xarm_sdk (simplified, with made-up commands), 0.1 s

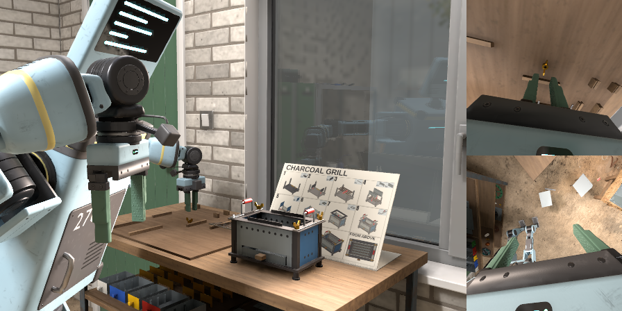R 330 -340 305, 1 0 -100, 0 -100 0, 110. L 97 767 72, 0 -1 -100, 52 85 -1, 23. Base. Camera 631 -975 482, -20 97 -11, 98 21 0
right.set_servo_cartesian([329.6, -340.5, 305.2, 179.9, -0.5, 0.0])
right.set_gripper_position(850)
left.set_servo_cartesian([97.0, 767.2, 71.9, -179.7, 0.1, 148.6])
left.set_gripper_position(175)
base.move(0.0, 0.0, 0.0)

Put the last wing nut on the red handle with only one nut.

right.set_servo_cartesian([329.7, -340.4, 305.1, 179.9, -0.5, 0.0])
left.set_servo_cartesian([93.8, 769.0, 65.0, -179.7, 0.1, 148.8])
base.move(0.1, 0.1, 0.0)
